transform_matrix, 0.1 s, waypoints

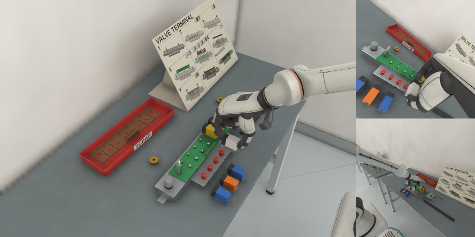R 538 -55 924, 0 0 -100, 100 -7 0, 27, tips 21 32 176, 22 99 178, 9 62 91, -14 58 82, -31 58 74. Base. Camera 306 631 1695, 38 -61 -69, -86 -51 -1
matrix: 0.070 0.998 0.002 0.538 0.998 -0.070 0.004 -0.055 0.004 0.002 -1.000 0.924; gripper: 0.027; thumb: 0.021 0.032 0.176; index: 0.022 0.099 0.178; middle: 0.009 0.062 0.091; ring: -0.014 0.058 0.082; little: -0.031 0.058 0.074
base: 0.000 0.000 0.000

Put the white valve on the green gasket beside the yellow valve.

matrix: 0.068 0.998 0.008 0.611 0.998 -0.068 -0.005 -0.056 -0.004 0.008 -1.000 0.923; gripper: 0.012; thumb: 0.023 0.056 0.170; index: 0.025 0.076 0.172; middle: 0.009 0.063 0.090; ring: -0.014 0.059 0.080; little: -0.030 0.059 0.072
base: 0.000 -0.001 0.000
